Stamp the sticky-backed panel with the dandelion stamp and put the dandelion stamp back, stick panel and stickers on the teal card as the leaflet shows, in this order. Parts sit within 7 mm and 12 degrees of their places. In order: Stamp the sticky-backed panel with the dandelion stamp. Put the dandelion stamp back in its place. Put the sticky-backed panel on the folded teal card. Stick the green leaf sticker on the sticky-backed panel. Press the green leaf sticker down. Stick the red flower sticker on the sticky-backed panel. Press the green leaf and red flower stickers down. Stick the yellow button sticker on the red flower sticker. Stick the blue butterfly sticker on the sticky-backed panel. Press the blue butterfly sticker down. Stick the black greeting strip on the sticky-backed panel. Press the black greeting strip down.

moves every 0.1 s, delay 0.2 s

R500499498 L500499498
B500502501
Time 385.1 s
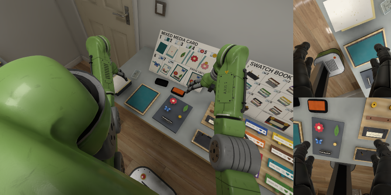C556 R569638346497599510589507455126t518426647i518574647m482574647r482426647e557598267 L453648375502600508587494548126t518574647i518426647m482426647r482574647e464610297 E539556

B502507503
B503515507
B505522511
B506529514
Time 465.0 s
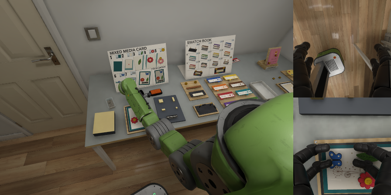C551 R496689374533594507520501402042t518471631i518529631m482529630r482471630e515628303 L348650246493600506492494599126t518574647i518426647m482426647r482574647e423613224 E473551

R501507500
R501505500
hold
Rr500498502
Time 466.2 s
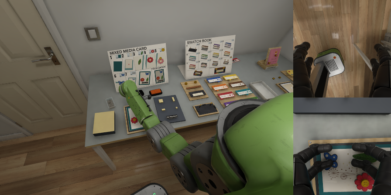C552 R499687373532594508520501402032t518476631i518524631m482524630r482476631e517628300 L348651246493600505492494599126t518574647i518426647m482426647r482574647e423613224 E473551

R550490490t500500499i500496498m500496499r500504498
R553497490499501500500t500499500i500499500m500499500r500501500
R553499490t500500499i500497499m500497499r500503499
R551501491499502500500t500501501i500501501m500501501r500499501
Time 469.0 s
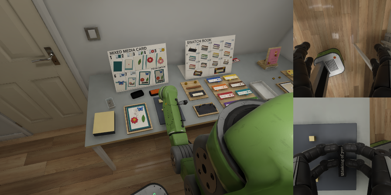C551 R546690363531595505517500401006t518487629i518509629m482514631r482486631e536636283 L348650246493600505492494599126t518574647i518426647m482426647r482574647e423613225 E473551

R472476491500499500500
R460482488
R452492485499499500500
R449497485
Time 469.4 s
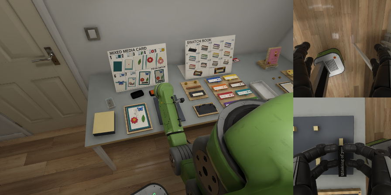C551 R535682360531595506518501402006t518487629i518508629m482514631r482486631e533634282 L348650246493600505492494599126t518574647i518426647m482426647r482574647e423613225 E473551

R449500485
R449502485500499501500
R450506485
R454515486499499501500
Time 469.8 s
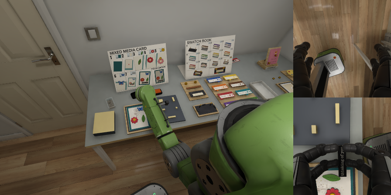C551 R513681354531595507519501402006t518487629i518508629m482514631r482486631e528633282 L348651246493600505492494599126t518574647i518426647m482426647r482574647e423613225 E473551

R461521489
R477515493
R493505497
hold
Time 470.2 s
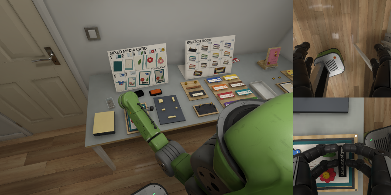C551 R496688350531595506520500402006t518487629i518508629m482514631r482486631e523634284 L348651246493600505492494599126t518574647i518426647m482426647r482574647e423613225 E473551

hold
hold
hold
hold
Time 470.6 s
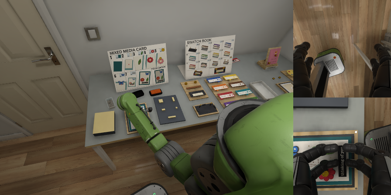C551 R496688349530595506520500402006t518487629i518508629m482514631r482486631e522634284 L348650246493600506492494599126t518574647i518426647m482426647r482574647e423613225 E473551

R500505501
R500509501
R501508500
R501505499
R501502500
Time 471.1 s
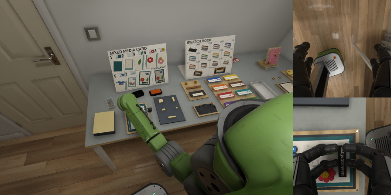C551 R496691350531595506520500402006t518487629i518508629m482514631r482486631e522635284 L348651246493600506492494599126t518574647i518426647m482426647r482574647e423613225 E473551

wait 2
R501500499
R501501499t500498500i500503500m500498498r500502498
R501500499t500494501i500509501m500504499r500497499
R501498499t500492502i500513502m500508500r500493500
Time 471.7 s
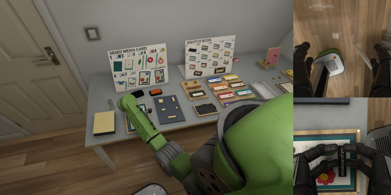C551 R496692350530595506520500402008t518486629i518509629m482514630r482485630e522635284 L348651246493600506492494599126t518574647i518426647m482426647r482574647e423613225 E473551

R501494500r500492501
R501492501i500507501r500494501
R500493505
R499495509
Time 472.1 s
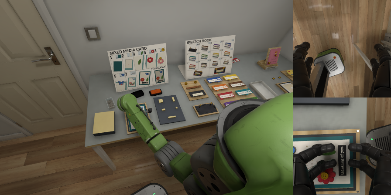C551 R496690350530595506520500402026t518479631i518521630m482521631r482479631e522635284 L348651246493600506492494599126t518574647i518426647m482426647r482574647e423613225 E473551

R499498510
R499501509
R500505505
R501507501
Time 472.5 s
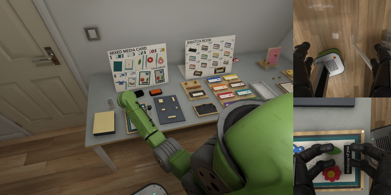C551 R495689354530595506520500402028t518478631i518522631m482522631r482478631e520634287 L348651246493600506492494599126t518574647i518426647m482426647r482574647e423613225 E473551

R501506499
R501504499
R501503499
hold
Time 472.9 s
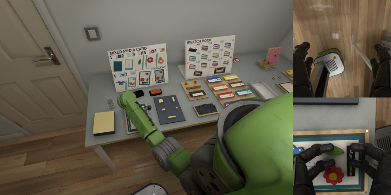C551 R495692355530595506520500402028t518478631i518522631m482521629r482478631e520634288 L348651246493600506492494599126t518574647i518426647m482426647r482574647e423613225 E473551

R501502499500501499500m500502502
hold
hold
R501495499t500497500i500502500m500505503r500498500
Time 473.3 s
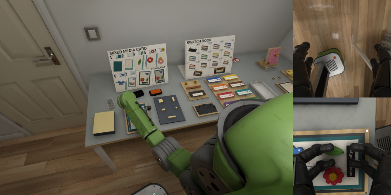C551 R495692355531595506519500402028t518478631i518522631m482521629r482478631e520634288 L348651246493600506492494599126t518574647i518426647m482426647r482574647e423613225 E473551

R501486498501500501500t500492500i500508500m500512503r500492500
R501471493503499506500t500488503i500513505m500516506r500487505
R502459486505499512500t500487509i500515511m500516511r500485511
R502461480507499515500t500482515i500514514m500512513r500486514
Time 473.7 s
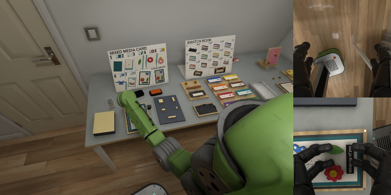C552 R495685353527596508520502402041t518471632i518528632m482530633r482472632e522633285 L348651246493600505492494600126t518574647i518426647m482426647r482574647e423613224 E473551

R502468475507499516500t500482512i500515510m500512509r500485510
R501472471506498516500t500482506i500519506m500517505r500481506
R500473469506498516500t500483501i500521502m500520502r500480502
R500476470506499514500t500481500i500521501m500521501r500479501
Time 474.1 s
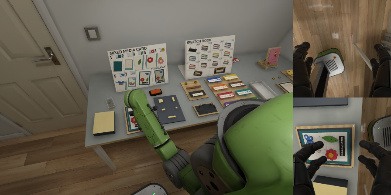C551 R494670344503598519520518404082t518450647i518548646m482548646r482452646e532635271 L348650246493600506492494599126t518574647i518426647m482426647r482574647e423613225 E473551

R500480473505499512500t500482500i500518500m500517500r500482500
R500483477503499510500i500512500m500512500r500488500
R500486482502499508500
R501493489501499505500t500498500
